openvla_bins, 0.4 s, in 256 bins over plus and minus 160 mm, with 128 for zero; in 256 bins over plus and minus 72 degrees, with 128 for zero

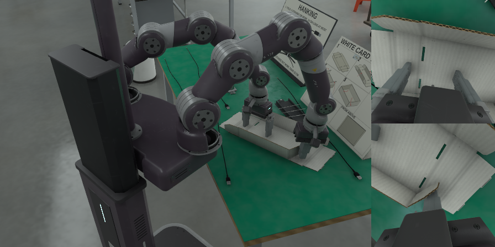R 397 102 1238, -6 75 66, 100 7 2, 0. L 274 17 1400, 8 82 57, 71 36 -61, 94. Base. Camera 838, -7 -82 -56

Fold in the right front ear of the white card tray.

114 115 149 127 142 140 0 128 128 128 128 128 128 255 128 128 128
